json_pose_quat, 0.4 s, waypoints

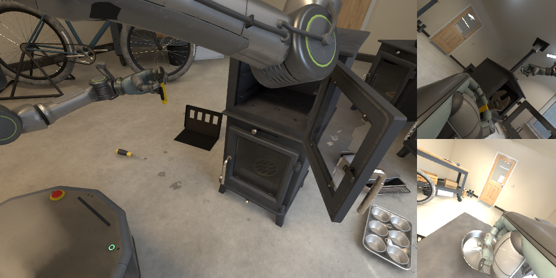R 814 -348 880, 22 21 -95, 97 5 24, 2, tips 21 40 128, 22 67 131, 8 53 75, -12 52 66, -27 50 60. L 581 -13 598, 0 -100 0, -98 0 -18, 4, tips 20 -38 129, 22 -67 130, 8 -53 74, -12 -52 66, -26 -50 60. Camera 55 -580 921, 66 46 -59, 59 -81 3
{"right": {"position": [0.814, -0.348, 0.880], "rotation": [0.011, 0.671, 0.726, 0.152], "gripper": 0.002, "thumb": [0.021, 0.040, 0.128], "index": [0.022, 0.067, 0.131], "middle": [0.008, 0.053, 0.075], "ring": [-0.012, 0.052, 0.066], "little": [-0.027, 0.050, 0.060]}, "left": {"position": [0.581, -0.013, 0.598], "rotation": [0.453, 0.455, -0.543, 0.542], "gripper": 0.004, "thumb": [0.020, -0.038, 0.129], "index": [0.022, -0.067, 0.130], "middle": [0.008, -0.053, 0.074], "ring": [-0.012, -0.052, 0.066], "little": [-0.026, -0.050, 0.060]}}

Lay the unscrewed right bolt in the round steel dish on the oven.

{"right": {"position": [0.855, -0.352, 0.843], "rotation": [-0.066, 0.661, 0.726, 0.177], "gripper": 0.000, "thumb": [0.022, 0.051, 0.122], "index": [0.024, 0.056, 0.125], "ring": [-0.012, 0.051, 0.067], "little": [-0.026, 0.050, 0.060]}, "left": {"position": [0.581, -0.013, 0.599], "rotation": [0.453, 0.454, -0.543, 0.542], "gripper": 0.000, "thumb": [0.023, -0.062, 0.116], "index": [0.028, -0.044, 0.113], "middle": [0.008, -0.053, 0.075], "little": [-0.025, -0.049, 0.061]}}
